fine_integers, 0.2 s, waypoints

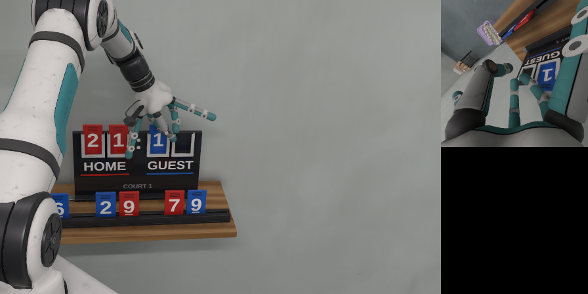R 718 274 240, 37 -30 -88, 69 72 5, 20, tips 0 -18 147, 113 -37 129, 11 14 147, -11 14 147, -113 -37 129. Base. Camera -264 -520 892, 74 48 -47, 58 -81 9
71754,27380,24027,10085,24626,-1873,1995,0,-1809,14673,11259,-3661,12924,1064,1432,14705,-1073,1446,14693,-11285,-3661,12920,0,0,0

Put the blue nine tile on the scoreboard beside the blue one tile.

71623,24097,20245,10098,24645,-1916,1975,0,-1839,14583,11203,-3658,12987,1072,1465,14708,-1144,1488,14654,-11220,-3634,12970,0,1,2
